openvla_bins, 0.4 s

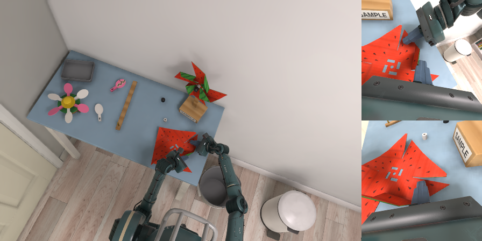R 67 126 1693, -72 -14 68, 49 -79 37, 0. L 28 202 1594, 52 -8 85, 57 77 -27, 0. Base. Camera 1612, 8 -39 -92

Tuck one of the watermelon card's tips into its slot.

128 128 128 128 128 128 0 99 81 129 128 129 128 0 128 128 128
